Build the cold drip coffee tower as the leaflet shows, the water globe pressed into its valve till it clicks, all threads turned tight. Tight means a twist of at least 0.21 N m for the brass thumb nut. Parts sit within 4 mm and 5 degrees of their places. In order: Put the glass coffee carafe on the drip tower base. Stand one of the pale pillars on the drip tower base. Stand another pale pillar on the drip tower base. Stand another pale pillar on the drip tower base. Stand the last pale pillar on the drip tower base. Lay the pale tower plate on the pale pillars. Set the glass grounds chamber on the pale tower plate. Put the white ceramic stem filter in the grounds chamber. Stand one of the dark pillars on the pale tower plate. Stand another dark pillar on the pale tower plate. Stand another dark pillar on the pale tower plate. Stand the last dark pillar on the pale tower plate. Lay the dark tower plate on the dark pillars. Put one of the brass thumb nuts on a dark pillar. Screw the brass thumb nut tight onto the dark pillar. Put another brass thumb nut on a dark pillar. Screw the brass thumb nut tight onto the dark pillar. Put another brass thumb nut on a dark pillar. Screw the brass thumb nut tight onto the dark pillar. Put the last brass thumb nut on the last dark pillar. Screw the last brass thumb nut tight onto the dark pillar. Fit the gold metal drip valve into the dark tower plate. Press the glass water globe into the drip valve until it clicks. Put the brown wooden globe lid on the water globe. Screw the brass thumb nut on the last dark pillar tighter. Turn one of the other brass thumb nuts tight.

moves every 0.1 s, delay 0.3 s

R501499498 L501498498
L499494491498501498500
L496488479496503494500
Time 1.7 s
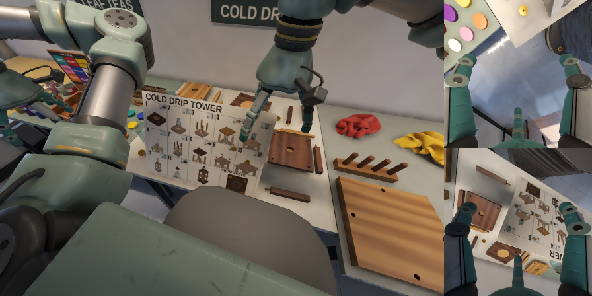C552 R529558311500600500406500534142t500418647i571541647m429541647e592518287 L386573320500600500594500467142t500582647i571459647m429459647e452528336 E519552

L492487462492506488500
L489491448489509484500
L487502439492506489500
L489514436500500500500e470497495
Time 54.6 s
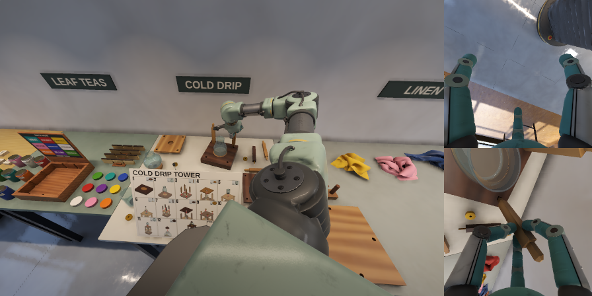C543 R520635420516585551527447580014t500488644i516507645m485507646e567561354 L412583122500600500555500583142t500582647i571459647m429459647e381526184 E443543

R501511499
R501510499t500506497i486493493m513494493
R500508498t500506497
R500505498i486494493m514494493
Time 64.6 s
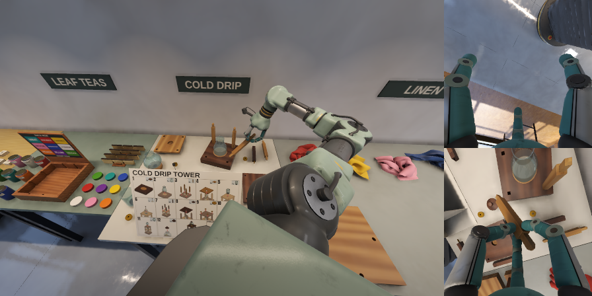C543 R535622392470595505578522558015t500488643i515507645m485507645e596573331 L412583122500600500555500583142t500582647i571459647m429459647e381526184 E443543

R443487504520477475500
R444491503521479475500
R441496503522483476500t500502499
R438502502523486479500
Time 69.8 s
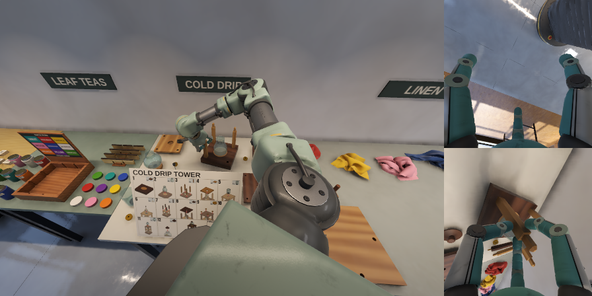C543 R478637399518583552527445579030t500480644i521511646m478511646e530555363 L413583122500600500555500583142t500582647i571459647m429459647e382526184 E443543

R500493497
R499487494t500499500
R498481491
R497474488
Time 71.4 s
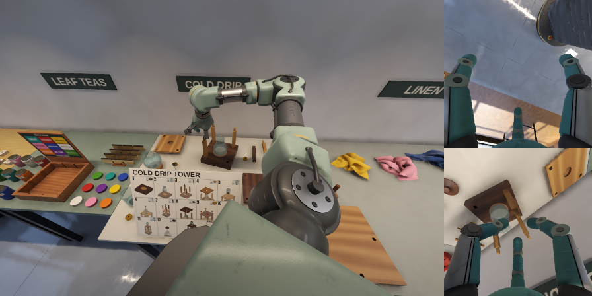C543 R480612393490591540462459583037t500473646i523513647m477513647e554551359 L412583122500600500555500583142t500582647i571459647m429459647e382526184 E443543

R523501504511450497500
R524503505514450498500
R526506505517451498500
R527508505520452497500e534515476
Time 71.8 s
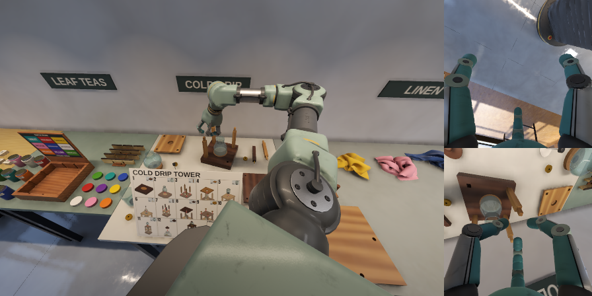C543 R486611394473590533423459548037t500473646i523513647m477513647e568555354 L412583122500600500555500583142t500582647i571459647m429459647e382526184 E443543

R529510506523453496500e532517476
R531513507526455496500e530520475
R533516508529456495500
R535519508532458493500
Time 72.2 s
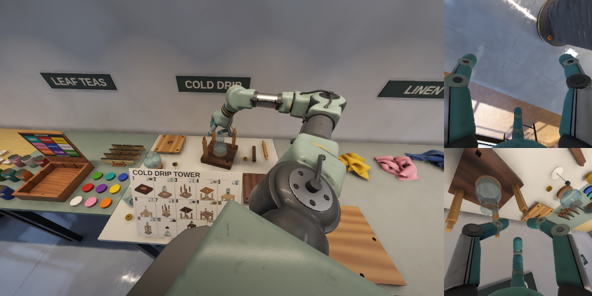C543 R494613396458586530410458493037t500473646i523513647m477513647e580558347 L412583122500600500555500583142t500582647i571459647m429459647e382526184 E443543

R537521509534461491500
R539523509536463488500e523522472
R542525510537466486500e522522471
R544527511538468483500e519525471
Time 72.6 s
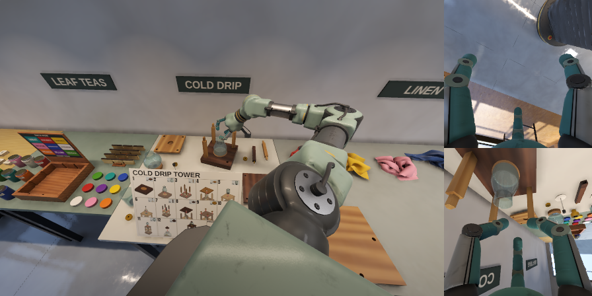C543 R504619399447578533424474441037t500473646i523513647m477513647e590565338 L412583122500600500555500583142t500582647i571459647m429459647e381526184 E443543

R546529511538471480500e517523472
R549531512537474476500e514522474
R551533512536478473500e512521475
R554535512534481469500e510522475
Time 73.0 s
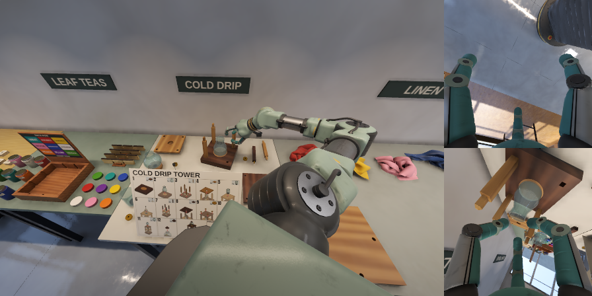C543 R517628403445571543451514414037t500473646i523513647m477513647e597572329 L412583122500600500555500583142t500582647i571459647m429459647e381526184 E443543

R557536511532484467500e507526475
R560537511526492467500e504534473
R562539510517502472500e499542472
R563538509510513478500e492550473
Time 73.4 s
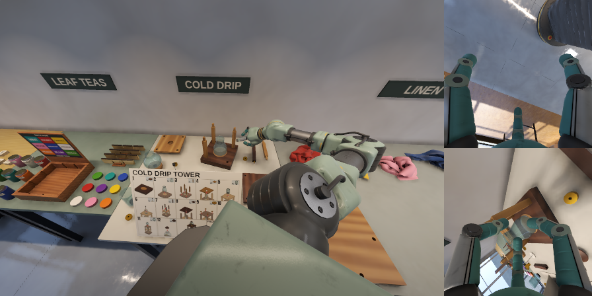C543 R534639408453567558484558420037t500473646i523513647m477513647e602579320 L412583122500600500555500583142t500582647i571459647m429459647e381526184 E443543

R565537509505521483500e486554474
R561534507503525486500
R554529505503524488500
R540520503503518491500
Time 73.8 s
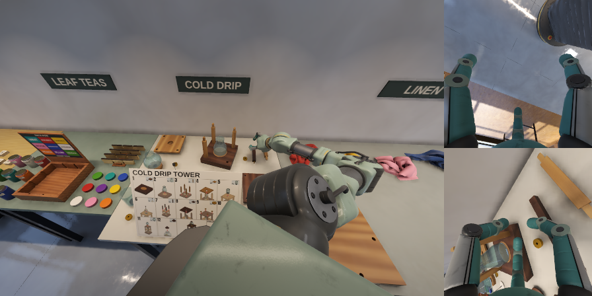C543 R554651412475566571503574433037t500473646i523513647m477513647e602591312 L412583122500600500555500583142t500582647i571459647m429459647e381526184 E443543

R524510501502511495500
hold
hold
hold
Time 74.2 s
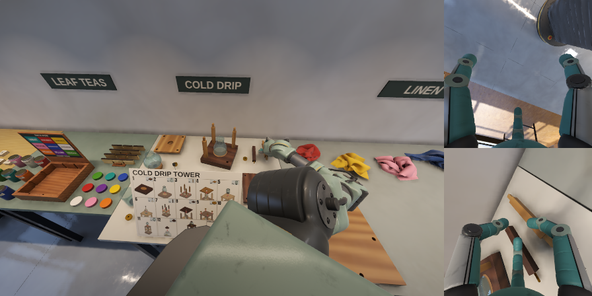C543 R572661414501565576497576435037t500473646i523513647m477513647e597606305 L412583122500600500555500583142t500582647i571459647m429459647e381526184 E443543

hold
R500509500500501499500
R500518500e488514499
R500519499e488515499
R500513499e492510499
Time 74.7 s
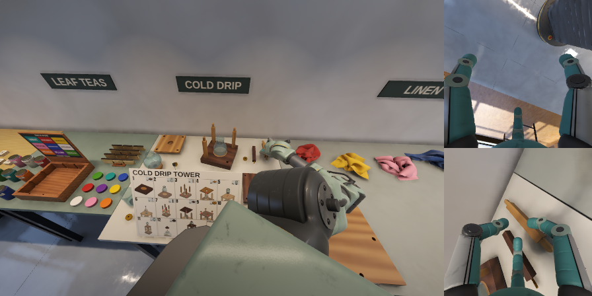C543 R573661414504564576496576436037t500473646i523513647m477513647e595608305 L412583122500600500555500583142t500582647i571459647m429459647e381526184 E443543

R500510499e495507500
R500509499e495506500
R500509499e495505500
R500508499e496504500
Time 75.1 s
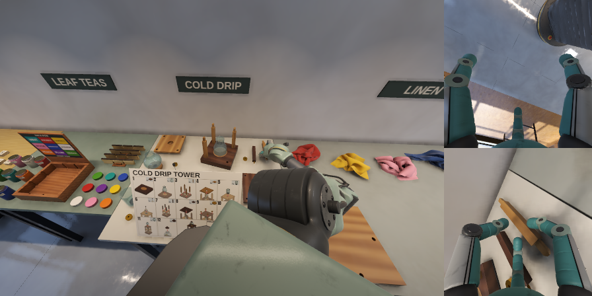C543 R573667414505565576496576436037t500473646i523513647m477513647e592612304 L412583122500600500555500583142t500582647i571459647m429459647e381526184 E443543

Re497503501
hold
hold
Rt500504500i496498500m504499500
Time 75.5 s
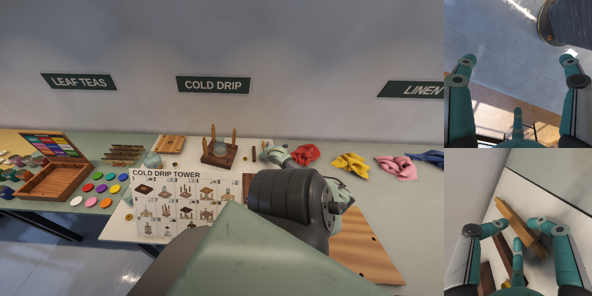C543 R573670414505564576496576436037t500473646i523513647m477513647e591613305 L412583122500600500555500583142t500582647i571459647m429459647e381526184 E443543

Rt500511500i489494500m511495500
Rt500511500
R501499499t500502499i496498498m504498498
Rt500504497i492496495m508495495
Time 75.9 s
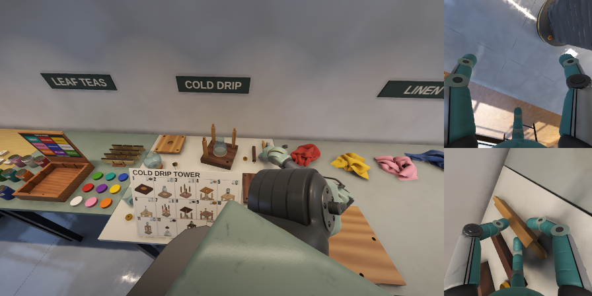C543 R573671414505564576496576436034t500475646i522512647m478512647e591614305 L412583122500600500555500583142t500582647i571459647m429459647e381526184 E443543

Rt500507496i487493492m513493492
Rt500510496i485493492m515492492
Rm514494493
Rt500504498
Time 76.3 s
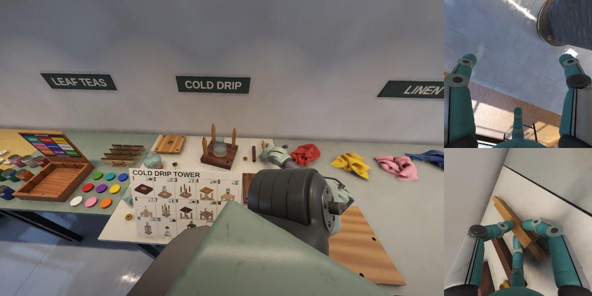C543 R573671414505565576496576436019t500483645i516508646m484508646e591614304 L412583122500600500555500583142t500582647i571459647m429459647e381526184 E443543

Rm514495493
Ri485495493
hold
Ri485496493
Rm515496493
hold
R501497500
R501494500t500503499
R500488500
R500482499
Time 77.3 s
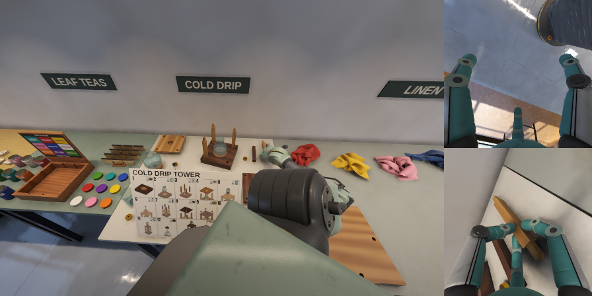C543 R573671414505564576496576436014t500488643i515506645m485506645e591614304 L412583122500600500555500583142t500582647i571459647m429459647e381526184 E443543

R500476499
R500471499
R497459499498499497500i485497493e514479505
R492444499495497492500e517466515
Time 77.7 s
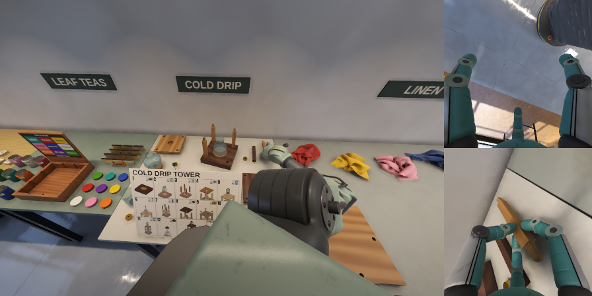C543 R573667414505564576496576436014t500488643i515506645m485506645e592612305 L412583122500600500555500583142t500582647i571459647m429459647e381526184 E443543

R484431498490494486500m516496493e517452528
R475426495485491481500i484497493e513440541
R466427492481488477500m516497493e504433552
R458431489477485474500e491432560
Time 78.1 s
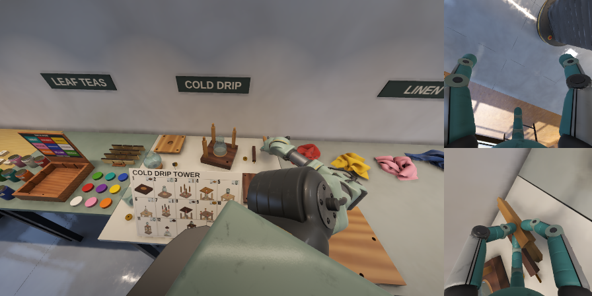C543 R572654414507567574501574433014t500488643i515506645m485506645e596606306 L412583122500600500555500583142t500582647i571459647m429459647e381526184 E443543

R452437486474483473500e479431564
R447443484472481473500e465435566
R443450482470479474500e453440565
R441458481468478476500e443446562
